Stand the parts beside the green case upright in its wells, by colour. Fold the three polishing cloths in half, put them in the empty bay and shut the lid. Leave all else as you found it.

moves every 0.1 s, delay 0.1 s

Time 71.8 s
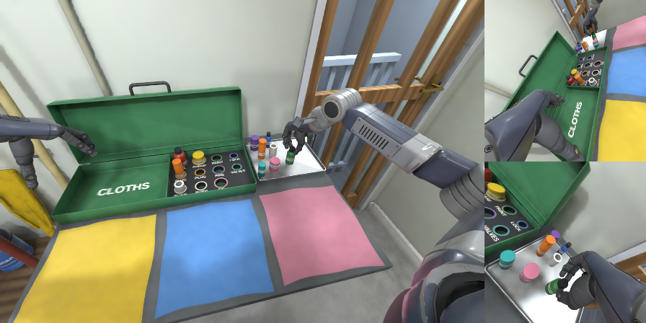C542 R544610383500600500456500590021t515530625i524566625m506564625r490540566l478539560e605570299 L404577326500600500445500416096t515512623i521394624m504394625r487393622l472396602e378580253 E488542

Rt500505500i500496500m500495500
Rt500501500i500496500m500499500
Ri500496500
Ri500497500
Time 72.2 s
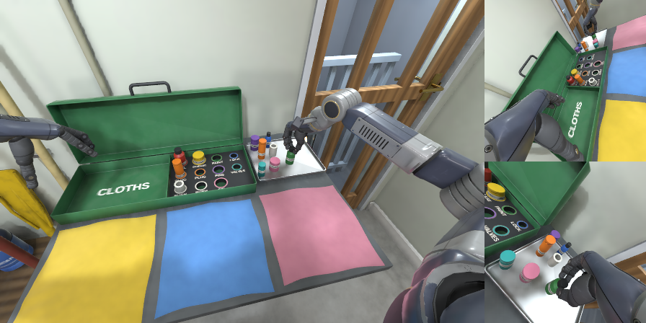C542 R544610383500600500456500590015t515532625i524561625m506561626r490540566l478539560e605570299 L404577326500600500445500416096t515512623i521394624m504394625r487393622l472396602e378580253 E488542

Rt501510497i500499499m500496498l501500499
Rt501516495i499496498m500493497r500500497l501500497
hold
Rt501513496i499494498r500500497l501500497
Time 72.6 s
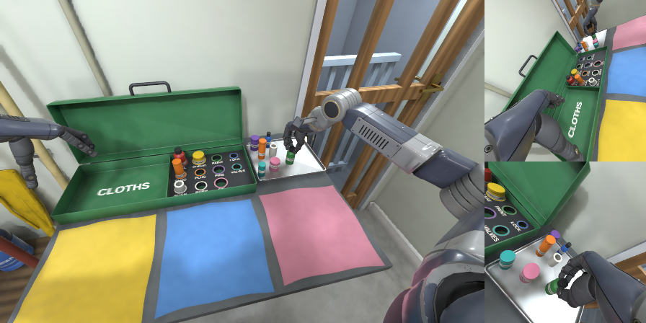C542 R544610383500600500456500590012t515534624i524561625m506561625r490540564l479539558e605570299 L404577326500600500445500416096t515512623i521394624m504394625r487393622l472396602e378580253 E488542

Rm500493497r500500497l501501497
Rt501513496m500492497
Rt501514496r500500497l500500498
Rr500501497l500500498
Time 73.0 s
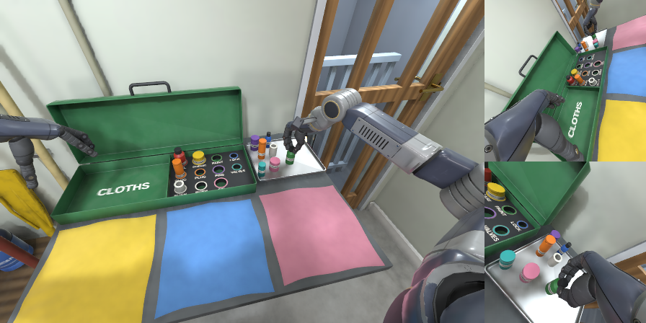C542 R544610383500600500456500590012t515534624i524561625m507561625r490540561l479540555e605570299 L404577326500600500445500416096t515512623i521394624m504394625r487393622l472396602e378580253 E488542

R500498499t502515495i498494498m499492497l500500498
R500494499i498493498r500501498l500501498
R500488499r500501498
R500481499t501515495l500501499
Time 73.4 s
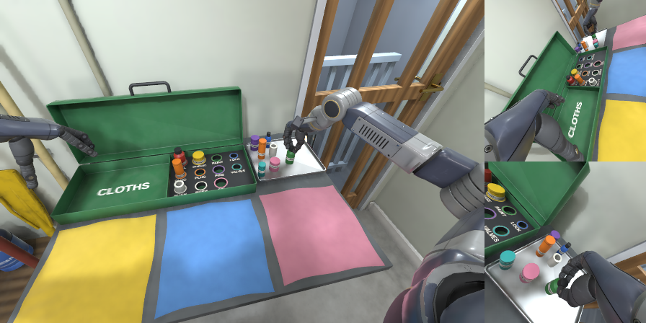C542 R544608383500600500456500590012t515534624i523561625m506561625r490541558l479540552e605569299 L404577326500600500445500416096t515512623i521394624m504394625r487393622l472396602e378580253 E488542

R500472499r500501499l500501499
R500464499t501516495m500491497r500501499e497481504 Le500501501
R498462499i499492497e494478506
R492467499m500491496r500501499e492482507
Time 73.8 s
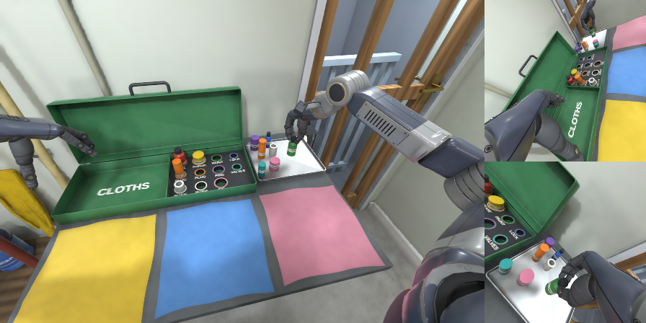C542 R544595383500600500456500590012t515534624i523561625m506561626r490542556l478541551e604561301 L404577326500600500445500416096t515512623i521394624m504394625r487393622l472396602e378579253 E488542

R482476498t502517494e489484509
R471488498500501500500
R463495498500502500500
R460499497500502500500
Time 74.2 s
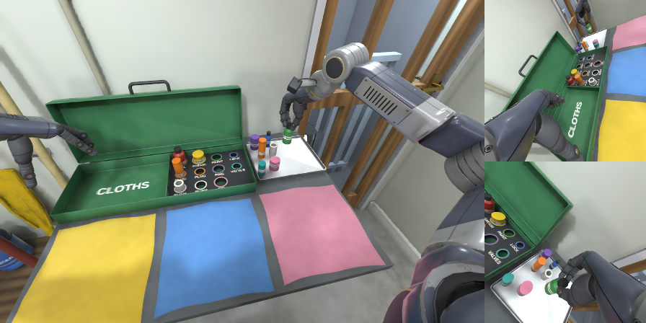C542 R534586383500600500456500590012t515534624i524561625m506560625r490543556l478541551e598555306 L404576326500600500445500416096t515512623i521394624m504394625r487393622l472396602e378579253 E488542

R459499497500502500500e477491516
R459499497
R460499497501501500500
R460499498501502501500
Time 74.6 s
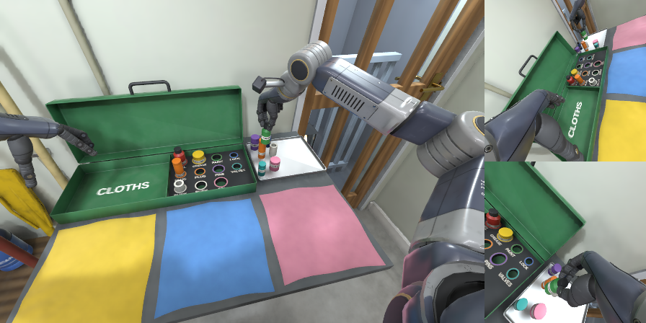C542 R516586382500600500459501591012t515534624i524561625m506560625r490543556l478541551e587552313 L404576326500600500445500416096t515512623i521394624m504394625r487393622l472396602e378579253 E488542

R460499499500502501500e469494515
R460500500e466493514
R459499501500501500500e464496513
R460499502501502500500e462498512
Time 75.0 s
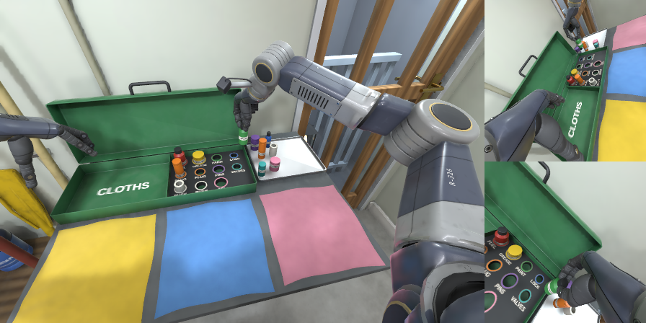C542 R498586382500600499461501592012t515534624i524561625m506560625r490543556l478541551e573550319 L404577326500600500445500416096t515512623i521394624m504394625r487393622l472396602e378579253 E488542

R462501503501502500500e463498509
R466505502
R473511501
R485524500500501500500
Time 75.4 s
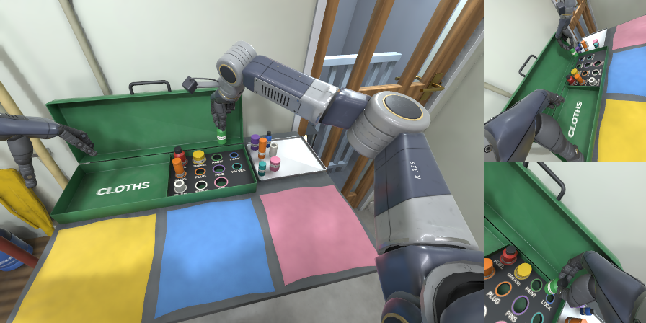C542 R481588384500600500463500593012t515534624i524561625m506560625r490543556l478541551e559551322 L404577326500600500445500416096t515512623i521394624m504394625r487393622l472396602e378579253 E488542

R495530500
R500528500e500513502
R502522499e502509501
R501514498
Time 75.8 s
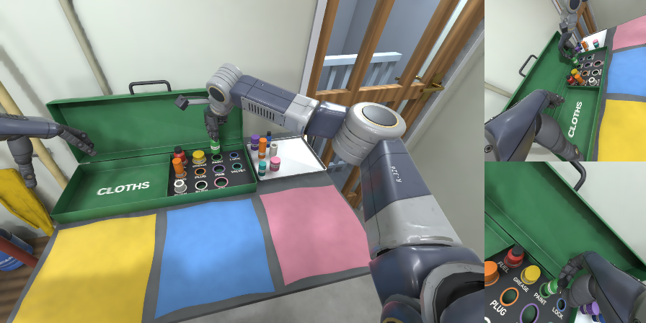C542 R478600384501600500464501593012t515534624i524561625m506560625r490543556l478541551e558556323 L404577326501600500445500416096t515512623i521394624m504394625r487393622l472396602e378579253 E488542

R501507499
hold
hold
hold
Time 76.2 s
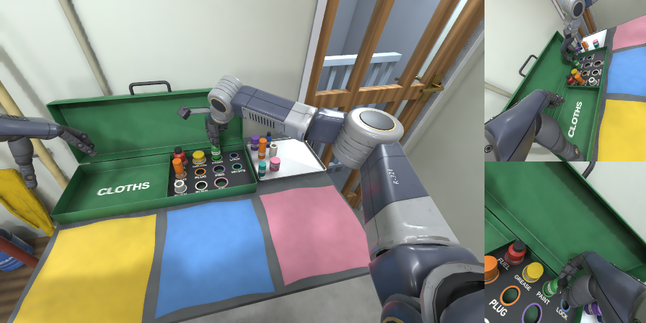C542 R478604384500600500464500593012t515534624i524561625m506560625r490543556l478541551e558557323 L404577326501600500445500416096t515512623i521394624m504394625r487393622l472396602e378579253 E488542

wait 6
R502500499
hold
hold
hold
hold
hold
R501500499
R501502499t500517495m499491496
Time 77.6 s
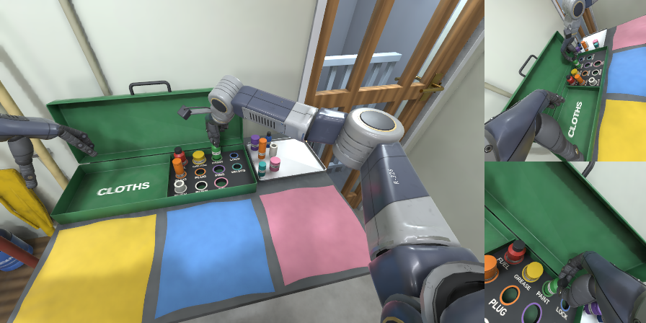C542 R478604384500600500464500593012t515534624i524561625m506560625r490543556l478541551e559558323 L404577326501600500445500416096t515512623i521394624m504394625r487393622l472396602e378579253 E488542

R501503499
R501504499
R501504499
R501503499
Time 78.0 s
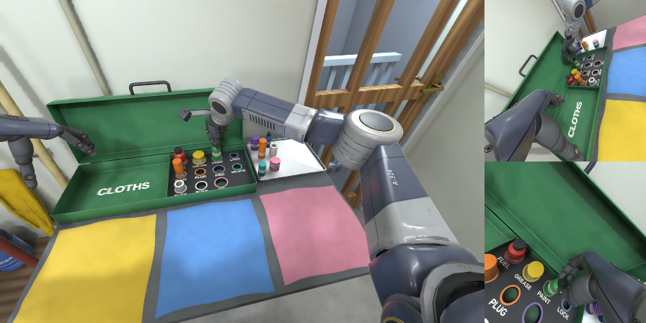C542 R478606384500600500464501593012t515534625i524561625m506560625r490543556l478541551e559559323 L404577326501600500445500416096t515512623i521394624m504394625r487393622l472396602e378579253 E488542

R501503499
R501503499
R501503499
R501504499
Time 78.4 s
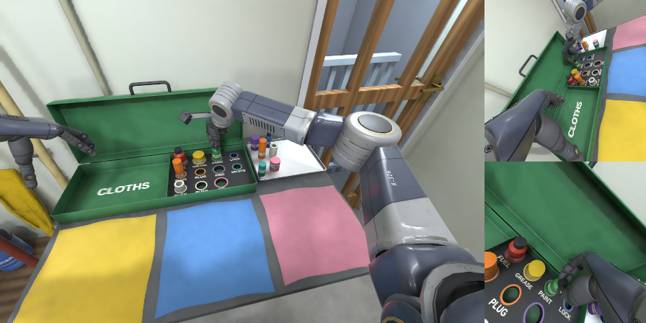C542 R478607384500600500464500593012t514534625i524561625m506560625r490543556l478541551e559560323 L404577326501600500445500416096t515512623i521394624m504394625r487393622l472396602e378579253 E488542

R501504499
R502502499
R502501499
R501502499
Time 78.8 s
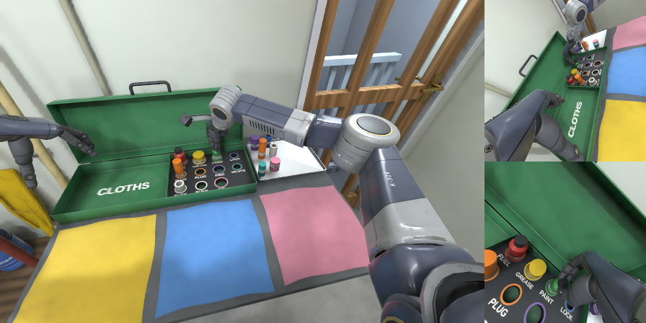C542 R479609384500600500464500593012t514534625i524561625m506560625r490543556l478541551e559561323 L404577326501600500445500416096t515512623i521394624m504394625r487393622l472396602e378579253 E488542

hold
hold
Rt502517494
hold
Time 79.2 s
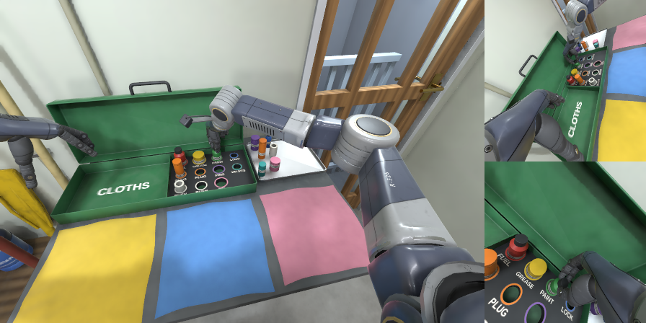C542 R478610384500600500464500593012t515534625i524561625m506560625r490543556l478541551e559561323 L404577326501600500445500416096t515512623i521394624m504394625r487393622l472396602e378579253 E488542

hold
Rt501510497i499496499m500495498
Rt500501500i500499500m500499500
Rt500499500i500501500m500501500
Rt500498500i500503500m500503500
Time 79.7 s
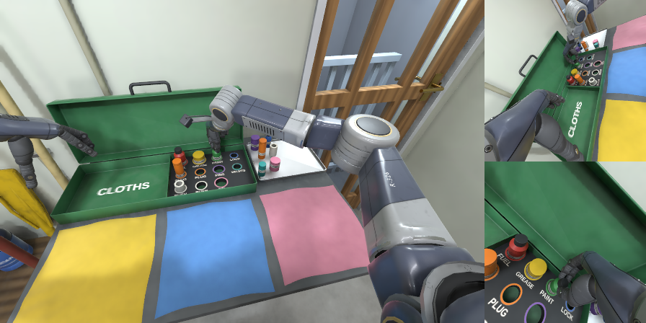C542 R478610384500600500464500593014t515533625i524561625m506561626r490543556l478541551e559561323 L404577326501600500445500416096t515512623i521394624m504394625r487393622l472396602e378579253 E488542

Rt500497500i500504500m500504500
Rt500493500i500506500m500506500r500499502l500499501
Rt500495499i500504500m500504499r500499504l500499503
Ri500501500
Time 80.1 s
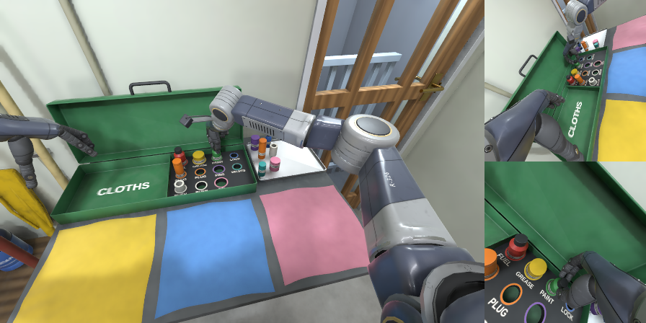C542 R478610384500600500464500593024t515528625i524567625m506566626r490542557l478541552e559561323 L404577326501600500445500416096t515512623i521394624m504394625r487393622l472396602e378579253 E488542

Rm501500500r500499506l501499505
hold
Rr500499505l500500503
Rr500500502l500500502
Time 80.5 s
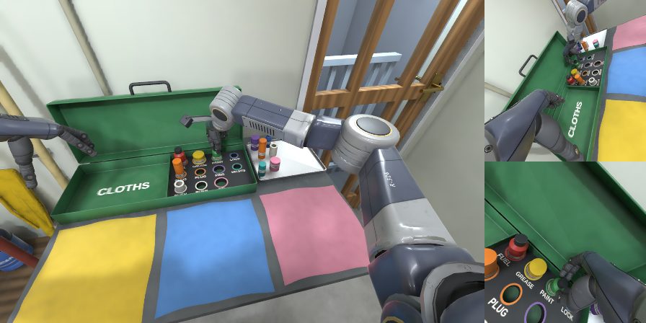C542 R478610384500600500464500593026t515526624i524567625m507567625r490541563l479540557e559561323 L404577326501600500445500416096t515512623i521394624m504394625r487393622l472396602e378579253 E488542

Rr500500502l500500502
hold
hold
R501496499t500494500i500507500m500506500
R501491499
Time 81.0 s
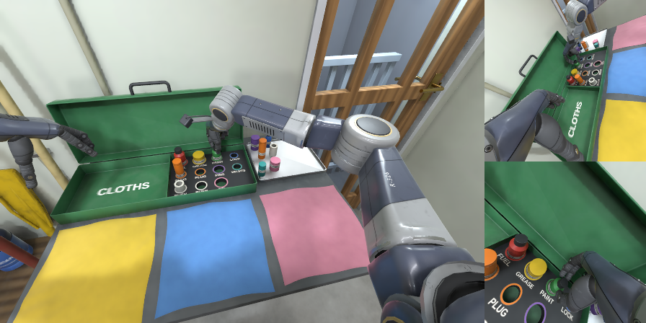C542 R478609384500600500464500593028t515525624i524568625m507568625r490541566l478540559e559561323 L404577326501600500445500416096t515512623i521394624m504394625r487393622l472396602e378579253 E488542

R502484498
R504479497e501490499
R512480495500499501500e512489497
R522484491
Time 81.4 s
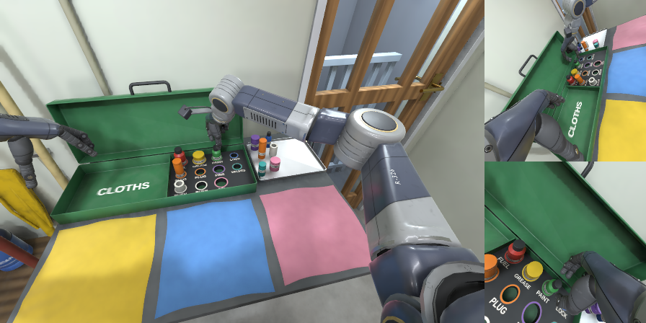C542 R481601383500600500463500593038t515521624i524574625m507573625r490541566l478540559e562556323 L404577326501600500445500416096t515512623i521394624m504394625r487393622l472396602e378579253 E488542

R531491487500498500500
R537497485500497500500
R539500484500497500500e538502488
R539500483e537499485
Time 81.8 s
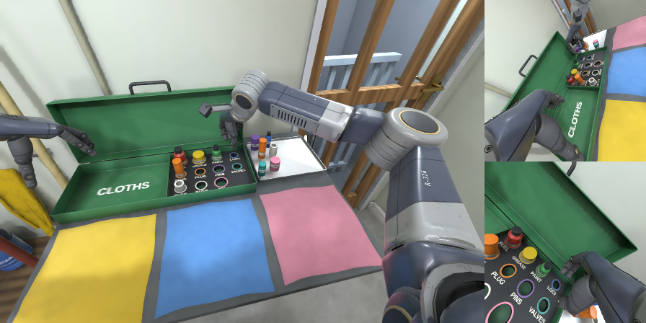C542 R495599377500600500460500591038t515521624i524574625m507573625r490541566l478540559e577556318 L404577326501600500445500416096t515512623i521394624m504394625r487393622l472396602e378579253 E488542

R538499483500498500500
R537500484500497500500
R535503485499497500500
R532507487499498500500e525506483
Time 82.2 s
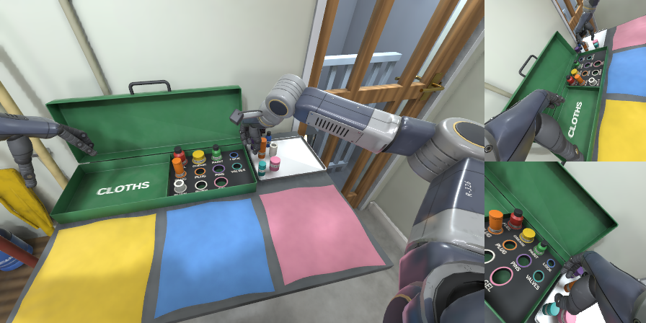C542 R512599370500600501456499590038t515521624i524574625m507573625r490541566l478540559e593558310 L404576326501600500445500416096t515512623i521394624m504394625r487393622l472396602e378579253 E488542

R522517491e518508487
R511528495
R504530498
R500525499
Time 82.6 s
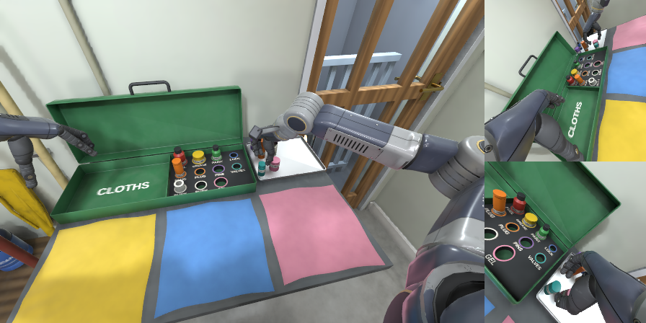C542 R518610368500600500456500590038t515521624i524574625m507573625r490541566l478540559e599563306 L404577326500600500445500416096t515512623i521394624m504394625r487393622l472396602e378579253 E488542

R500517499
R500509499
R501504499
hold
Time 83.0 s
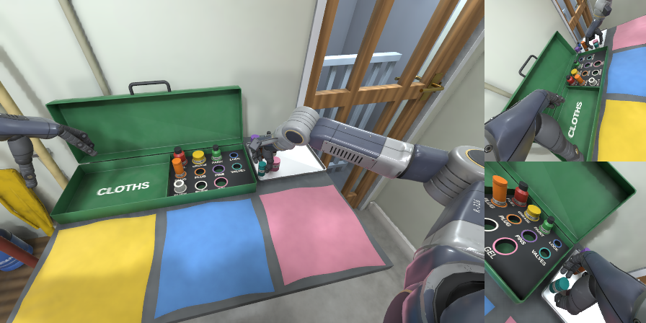C542 R518615368500600500456500590038t515521624i524574625m507573625r490541566l478540559e599567306 L404577326500600500445500416096t515512623i521394624m504394625r487393622l472396602e378579253 E488542

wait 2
Rt500504500i500496500m500495500
hold
Rt500504500i500496500m500495500
Rt500503500i500496500m500495500
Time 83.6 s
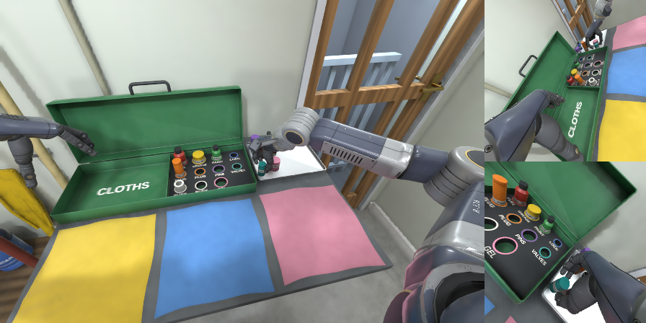C542 R518616368500600500456500590031t515524624i524570625m507569625r490541566l478540559e599567306 L404577326500600500445500416096t515512623i521394624m504394625r487393622l472396602e378579253 E488542

Rt500503500i500496500m500495500
Rt500503500i500496500m500495500
Rt500503500i500496500m500495500
Rt500503500i500496500m500495500
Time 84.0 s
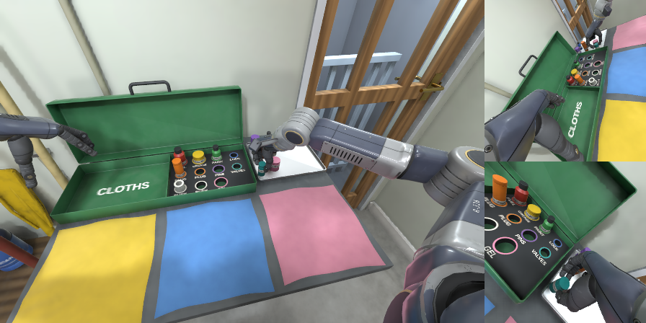C542 R518616368500600500456500590022t515527624i524565625m507563626r490541566l478540559e599567306 L404577326500600500445500416096t515512623i521394624m504394625r487393622l472396602e378579253 E488542

Rt500499500i500496500m500499499
Ri500495500m500500499
Rt500505499i500499500m499497499
Rt501513497i499498499m499494498r500500498l501500498
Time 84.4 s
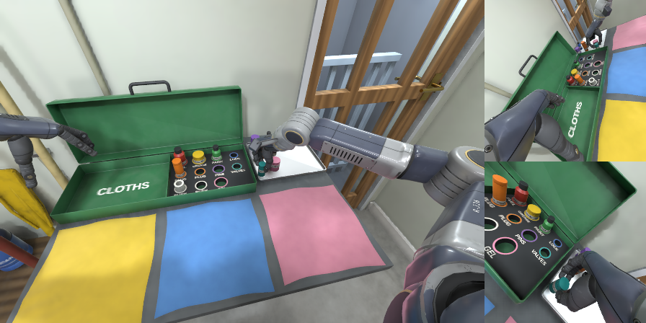C542 R518615368500600500456500590021t515526624i524561626m507561625r490541566l478540559e599567306 L404577326500600500445500416096t515512623i521394624m504394625r487393622l472396602e378579253 E488542

Rr500500497
Ri499496498m500494498l501500497
Rt501511497i499494498r500500497
Rr500500497l500500498
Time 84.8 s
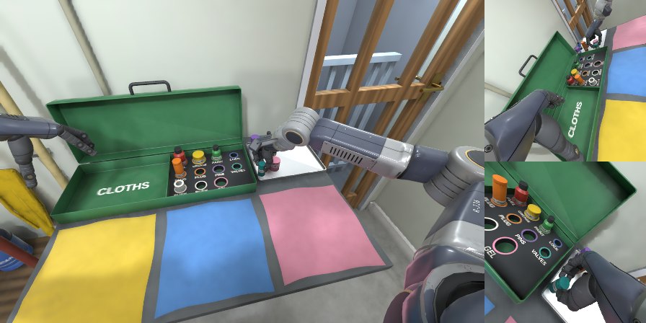C542 R518616368500600500456500590018t515529624i524563625m506560625r491541563l479540556e599567306 L404577326500600500445500416096t515512623i521394624m504394625r487393622l472396602e378579253 E488542

Rt501512497m500493497l500500498
Rr499500497l500500498
Rl500501498
R500497499t501513496r500501497l500501498
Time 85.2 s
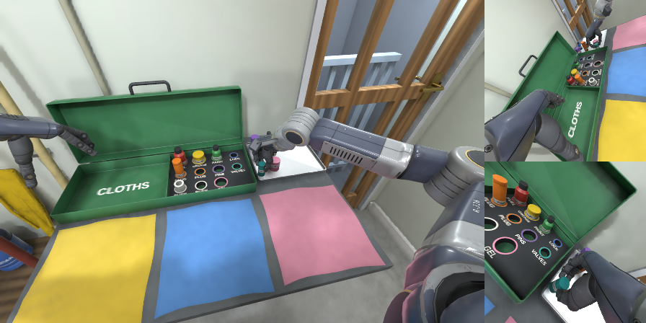C542 R518616368500600500456500590018t515529624i524562625m506560625r490540559l479540554e599567306 L404577326500600500445500416096t515512623i521394624m504394625r487393622l472396602e378579253 E488542

R500494499l500501498
R501489499t501514496i499494498m499492497r500501498l500501498e500492501
R501482499r500501498e500488500
R499475499500499500500e497487502
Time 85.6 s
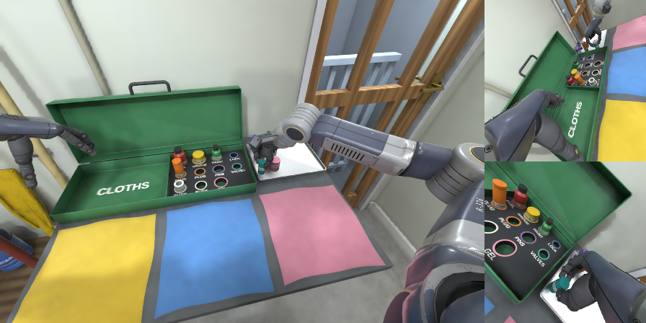C542 R518611368500600500456500590017t515529624i524562625m506560625r490542557l478542551e599563305 L404577326500600500445500416096t515512623i521394624m504394625r487393622l472396602e378579253 E488542

R496471500t501514496i499493498r499501499e496486503
R489474502500499500500
R479483504500498500500
R471492506500496500500
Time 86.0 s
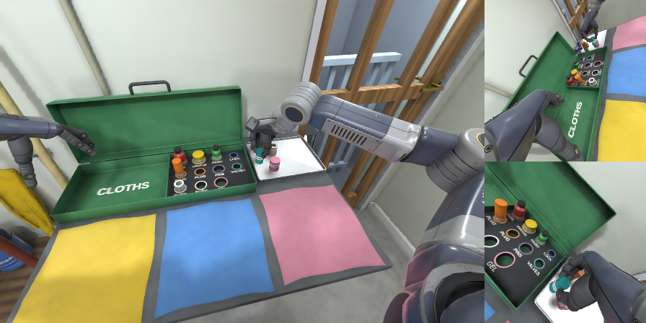C542 R514601369500600500454500589017t515529624i524562625m506560625r490542556l478542551e597559307 L404576326500600500445500416096t515512623i521394624m504394625r487393622l472396602e378579253 E488542

R466497507500496500500
R468502507500496500500e473498516
R473509505500497500500
R482514503501498500500t501515496m500492496r500501500
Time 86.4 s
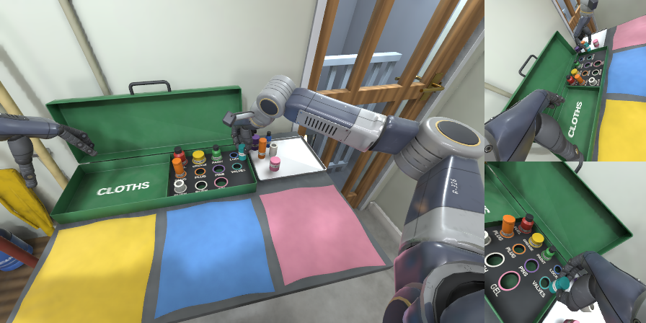C542 R499602372500600499448501586017t515529624i524562625m506560625r489542556l478542551e583558316 L404577326500600500445500416096t515512623i521394624m504394625r487393622l472396602e378579253 E488542

R493518501t501516496m500491496
R500517500
R501512499
R501506499
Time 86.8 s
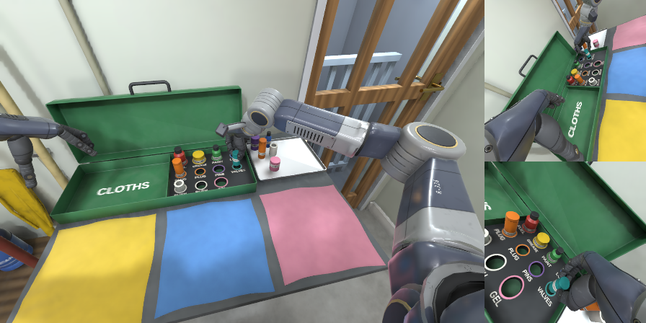C542 R496609373500600500448500585017t515529624i524562625m506559625r490543556l478542551e582562317 L404577326500600500445500416096t515512623i521394624m504394625r487393622l472396602e378579253 E488542

hold
hold
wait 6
R502500499
hold
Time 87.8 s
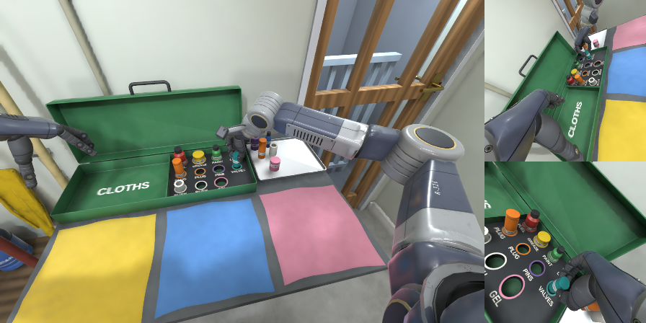C542 R497610373500600500448500585017t515529624i524562625m506559625r490543556l478542551e582563317 L404577326500600500445500416096t515512623i521394624m504394625r487393622l472396602e378579253 E488542

hold
R501501499
R501503499
R501504499
